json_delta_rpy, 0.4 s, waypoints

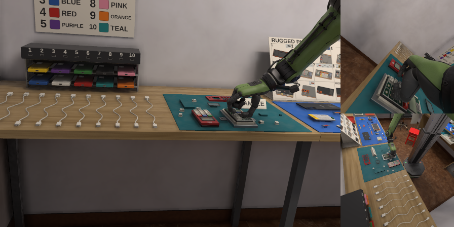R 210 -570 29, 29 -2 -96, 91 31 27, 11, tips 18 29 107, 18 66 108, 7 44 74, -10 40 66. Base. Camera 310 479 355, 11 -94 -31, -99 -14 7

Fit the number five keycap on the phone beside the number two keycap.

{"arm": {"position": {"x": 41.0, "y": -4.2, "z": 10.0}, "rotation": {"roll": 0.7, "pitch": 6.4, "yaw": -6.4}, "grip": 0.13, "thumb": {"thumb_x": 0.1, "thumb_y": 0.1, "thumb_z": 0.2}, "index": {"index_x": 0.2, "index_y": -0.1, "index_z": -0.1}, "middle": {"middle_x": 0.0, "middle_y": 0.0, "middle_z": 1.0}, "ring": {"ring_x": 0.0, "ring_y": 0.1, "ring_z": -0.3}}, "base": {"forward": -0.5, "left": 0.0, "turn_left": 0.0}}
